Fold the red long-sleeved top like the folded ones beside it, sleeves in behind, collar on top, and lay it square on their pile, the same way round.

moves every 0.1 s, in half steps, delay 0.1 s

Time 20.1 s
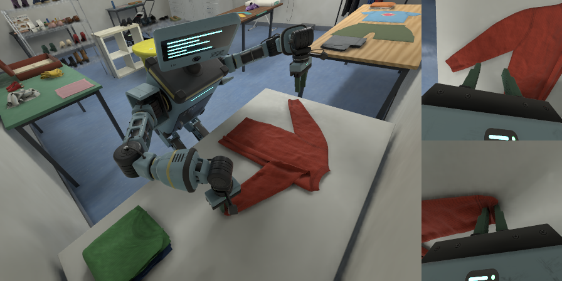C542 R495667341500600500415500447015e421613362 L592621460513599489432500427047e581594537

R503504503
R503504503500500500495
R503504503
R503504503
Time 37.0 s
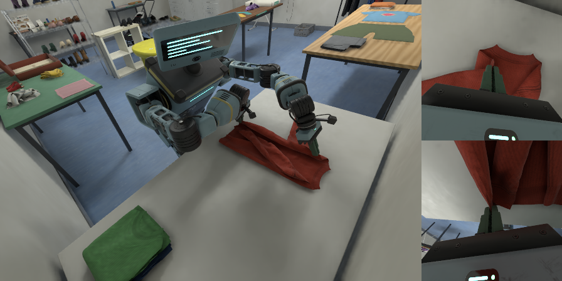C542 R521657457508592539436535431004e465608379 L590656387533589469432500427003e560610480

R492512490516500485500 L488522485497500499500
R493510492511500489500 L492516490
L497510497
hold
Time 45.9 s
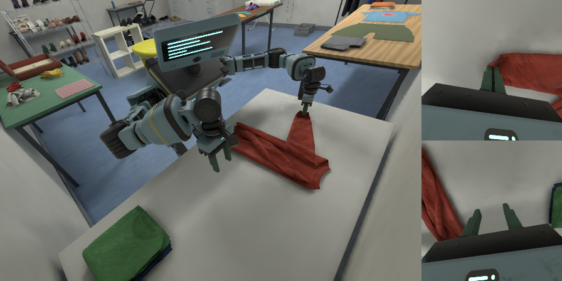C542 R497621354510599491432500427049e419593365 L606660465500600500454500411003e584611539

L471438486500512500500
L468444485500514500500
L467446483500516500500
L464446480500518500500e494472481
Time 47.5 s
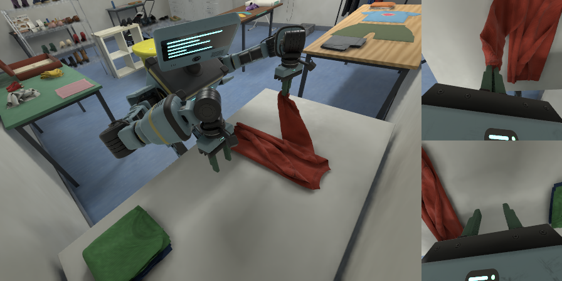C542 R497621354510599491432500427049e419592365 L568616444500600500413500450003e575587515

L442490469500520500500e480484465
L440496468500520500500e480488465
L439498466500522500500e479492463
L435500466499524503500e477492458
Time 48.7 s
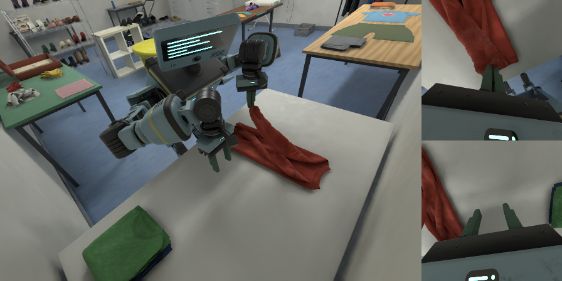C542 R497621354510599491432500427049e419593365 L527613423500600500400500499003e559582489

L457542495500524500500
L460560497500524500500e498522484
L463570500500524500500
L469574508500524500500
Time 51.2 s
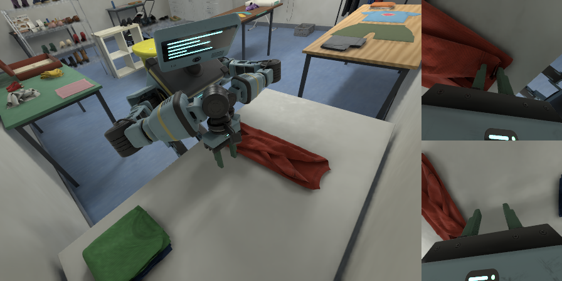C542 R502622358509599489422500437049e425592366 L503659432500600500409500542024e561604482

R517502517500512500500 L500460506500496500500
R519502516500512500500 L519458510500488500506
R519502516500514500500 L538450515500480500500
R519502516500514500500e517490506 L551440521500474500505
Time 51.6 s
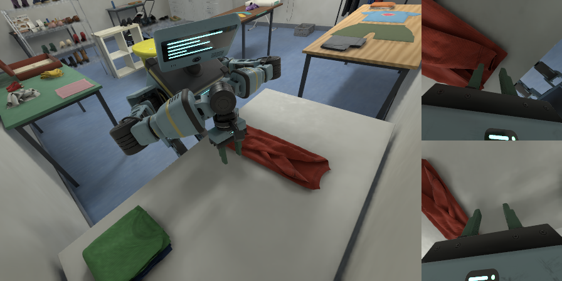C542 R505622362508599489417500444049e428591367 L503652433500600500408500538035e562601484

R517502517500514500500e517490506 L558440522500472500500
R517500517500514500500e522492506 L563444522500472500500
R519504516500514500500e520492507 L566450521503472501500
R519502516498512501500e520494507 L571452521502472499505
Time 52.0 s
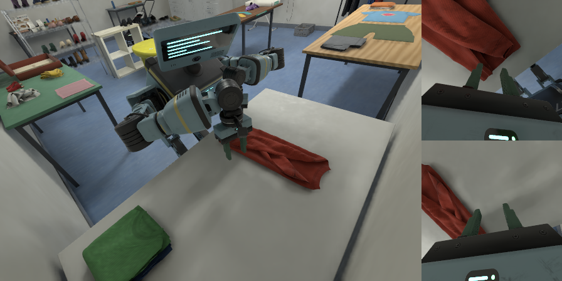C542 R510623366506599488411500455049e433589369 L518638439500600500401500516040e569593497

R517502517500512500500 L573456521500472500500
R517502517500514500500 L575458520500472500500
R519502516500514500500 L581464519500472500500e519488553
R519502516500512500500 L581468519500474500503e516488550
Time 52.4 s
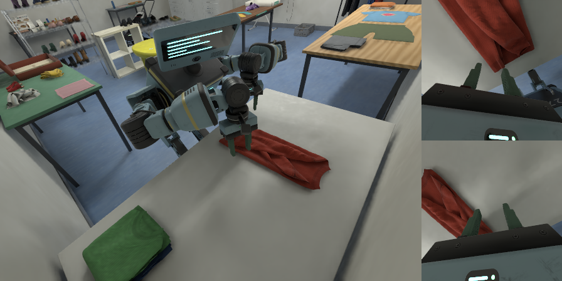C542 R513623369505599487407500463049e436588370 L532629443500600500400500497045e573591506

R514502514500510500500 L569476516500478500500e511492539
R510500509500508500500 L549486510502484499500
L526494505
L507498501499498498500
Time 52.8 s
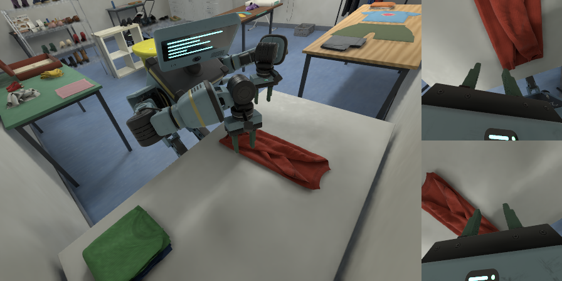C542 R517623372504599487405500470049e440588371 L547624446499600500402499480048e576589514

hold
hold
B501500500
B509500500
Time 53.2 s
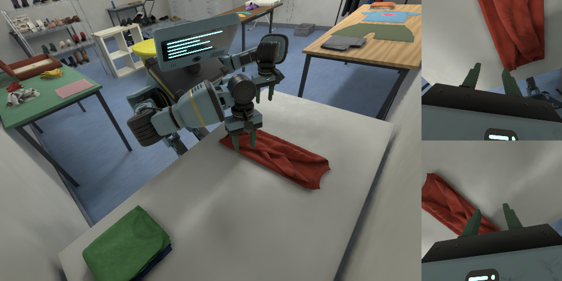C542 R517623372504599487404500471049e440588371 L548623447500600500402500479048e576589515

B524500500
R505504496 B539501500
B548501500
B550501500
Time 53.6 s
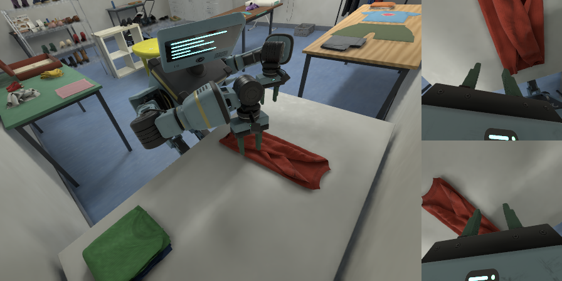C542 R523623366504599487404500470049e447588365 L554623441501600500402501479048e583589509

B545501500
B533501500
B516500500
hold
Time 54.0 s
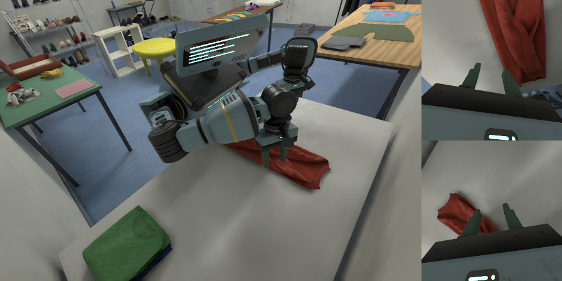C542 R539624352504599487404500471049e462588352 L570624427500600500402500479048e597589496

hold
hold
hold
hold
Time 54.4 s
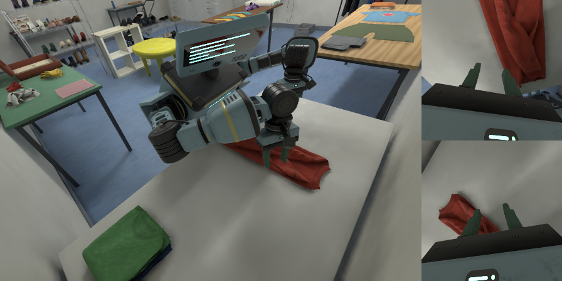C542 R538623353504599487404500470049e462588352 L569623427500600500402500479048e598589495

hold
hold
hold
R504500500502504499500 L505500496501492502500
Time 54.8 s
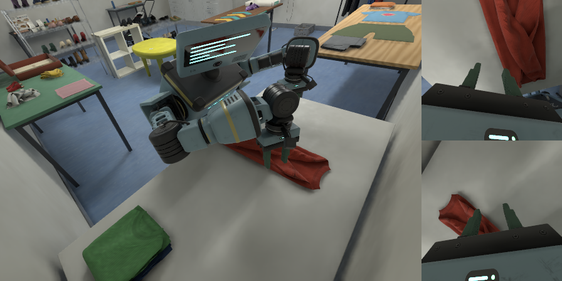C542 R538623352504599487404500471049e462588352 L569623427500600500402500479048e598589495

R507500501504508500500 L511500489501484502500
R512502502506512500500 L517502483501474504500
R514504503508516499500 L520502479502468506500
R517504504508516499500 L522504478502466506500
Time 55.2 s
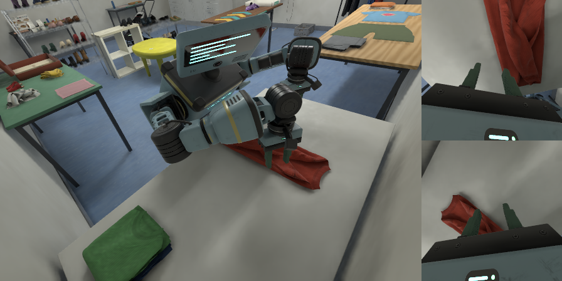C542 R540623352503599490403501476049e464588352 L571624425498600500405499468048e598589494

R517504504508516499500 L522504478502464506500
R517504504508516499500 L520504479502464506500
R519506503508518499500 L520504479502464506500
R518508502508518499500 L520506479502464506500
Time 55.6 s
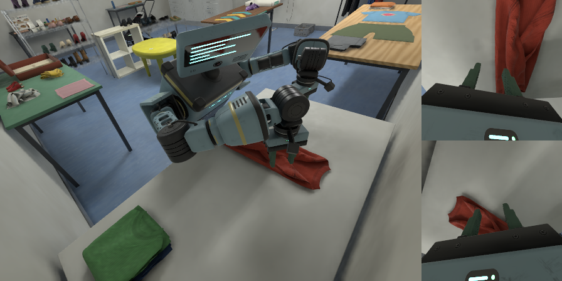C542 R544624353503600496401503488049e467589353 L576624420494600501417496444048e597590491

R518510502508516499500 L522508478504466505500e494496490
R519510503508516499500 L522510478503466503500
R519510503508518499500 L519508477501464504500
R519510503508518499500 L519508477502464506500
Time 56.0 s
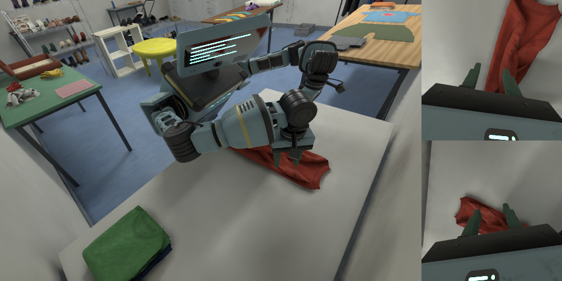C542 R548627354504600502400504502049e471591354 L581626415490599502436495424048e596590488

R519512503508516499500 L520510479502464506500
R520514503508516499500 L520512479502466506500
R520514503508516499500 L517514478502466506500
R520514503508516499500 L517514478501464504500
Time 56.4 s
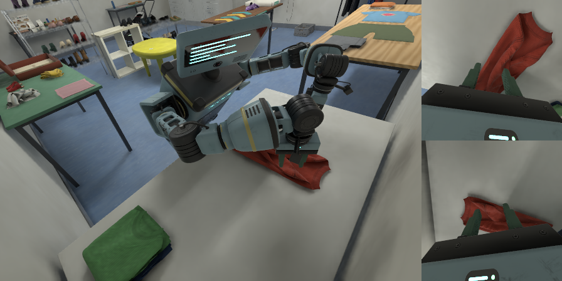C542 R553629355505600508402504517049e475593356 L585629410484599500462494408048e595592484

R520516503508518499500 L519512477501464504500
R521516504508518499500 L519514477502464506500
R521516504507516497500 L517516478502464506500
R520518503507516497500 L518516480502466506500
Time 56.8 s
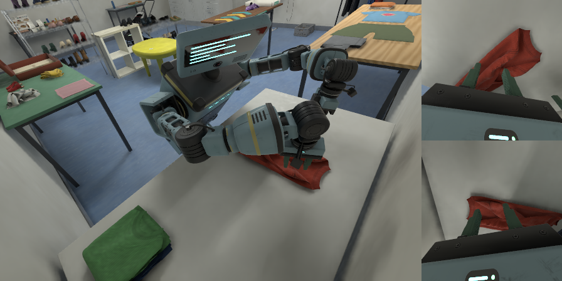C542 R557633355507599514405503530049e479596357 L589632405481598497489495401048e594594481

R520518503508518499500 L517516478502466506500
R522518502508518499500 L519516477501464504500
R522518502508516499500 L519518477501464504500
R522518502508516499500 L517518478502464506500
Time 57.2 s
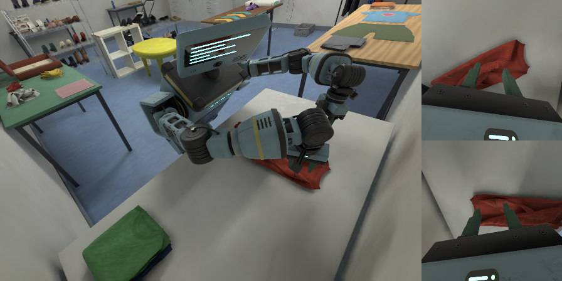C542 R562637356511598519409502542049e482599358 L594635400479597493517497401048e593596478

R523518504508516499500 L516520476502466506500
R525522503507518497500 L517520478502466506500e493506488
R524526501507518495500 L517522478500464506500e496508491
R524530501507516495500 L513528473497464508500e500516494
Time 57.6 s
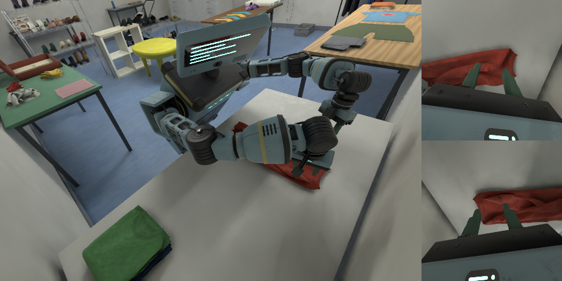C542 R566641356514596523415500552049e484601359 L597639396477597490539500408048e592598476

R525536503509516494500 L509536468493466509500e503524497
R527540502509516494500 L506544465493468509500
R527538502506516493500 L506548465492468507500
R522534502505512496500 L503542471494472507500
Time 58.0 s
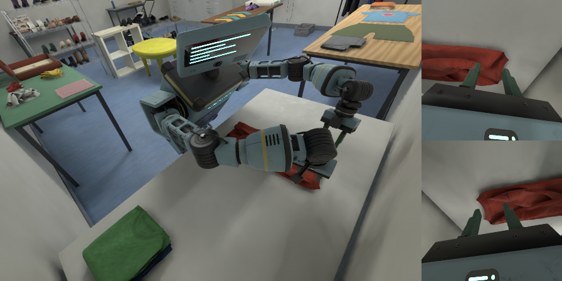C542 R572648357521594526422500563049e486606359 L599647389474595480562500421048e592602474

R515522500503510497500 L503528480496480506500
R509512501 L500514489
R502504499502502499500 L499504496498498501500
L500500500
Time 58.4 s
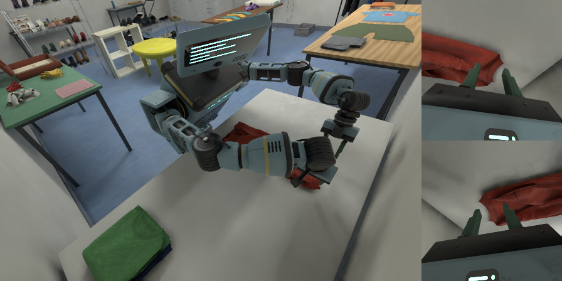C542 R575654357525593527427500568049e487609359 L600654385474593473573501432048e592607473

hold
hold
hold
R500504500 L499504498
R503510503501500502500 L497510497503500501500
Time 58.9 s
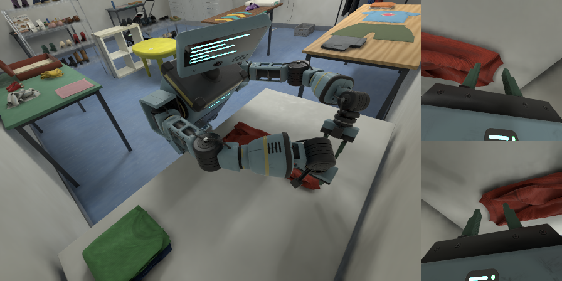C542 R575654357525593528427500568049e487610359 L599654385474593473573500432048e592607473

R506516504503500503500 L496516495503500503500
R507520506504500505500 L496520495503500503500
R507522506504500505500 L494522496503500503500
R504522505503498503500 L495520498504500505500
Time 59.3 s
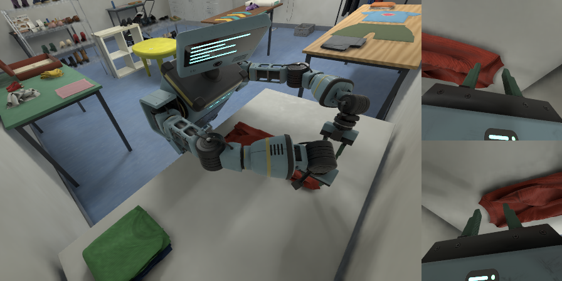C542 R576657358523593529427497568049e489611361 L599657384472593474573503432048e591609471

R503522503503500503500 L497520499
R500522500503500503500 L497522499503500503500
R500522500 L500522500
R500522500 L500520500
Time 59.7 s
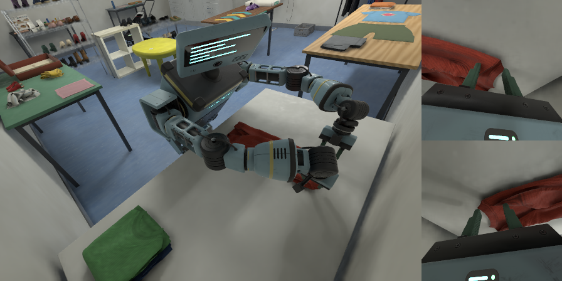C542 R577662359521592532427493568049e492614363 L598662383470592477573507432048e589612469

R501518502 L500516500
R500514500 L500514500
hold
hold
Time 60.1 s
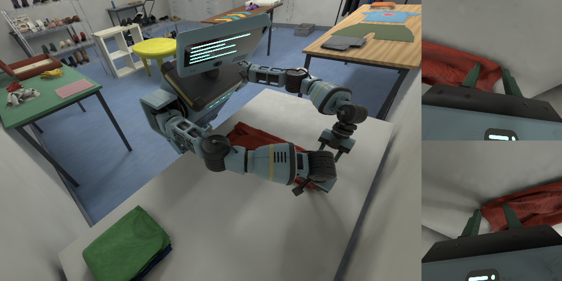C542 R577665359521592532427493568049e492616363 L598665383470592477573507432048e589613469

hold
R499504503500500500492 L501504502500500500494
R497506503500500500490 L499506503500500500487
R497506503498500501490 L497506503
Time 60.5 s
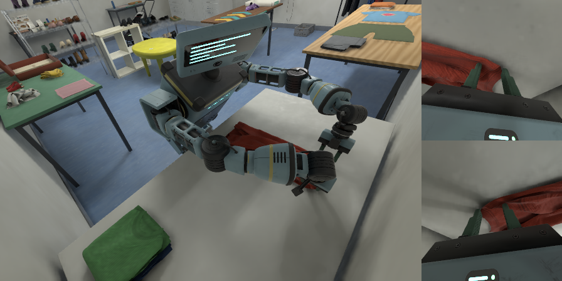C542 R577665359521592532427493568039e491616363 L598665384469592477573507432035e590613469

R498506501498500501490 L497506503500500500493
R498506501 L497506503
R498508501500500500493 L499508503500500500494
R496508501 L497508503
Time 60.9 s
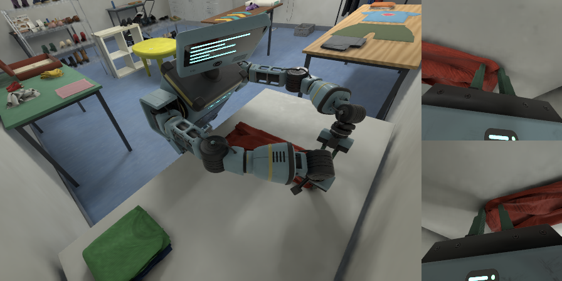C542 R576665360520592532427493568023e491616362 L597665384469592477573507432023e590613470

R496508501500502500493 L499508503502500499493
R496508501 L497508503
R496508501500500500493 L497508503499500498493
R496508501 L497508503
